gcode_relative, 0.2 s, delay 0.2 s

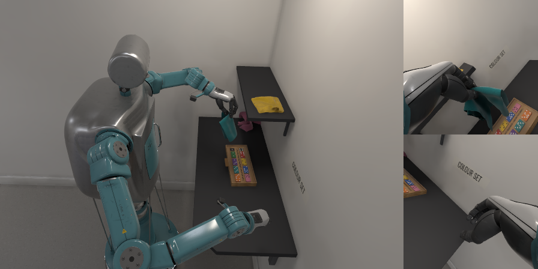R 541 -284 163, 4 29 -96, 94 31 13, 30, tips 15 24 125, 21 69 125, 4 69 125. L 469 132 357, 37 -9 -92, -89 24 -38, 0, tips 14 -38 125, 22 -50 125, 4 -50 124. Base. Camera 345 -793 961, 0 79 -61, 100 2 3

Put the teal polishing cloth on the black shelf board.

T2 G91 G1 X0.4 Y29.4 Z13.7 A-0.6 B-1.1 C1.7 S0.0
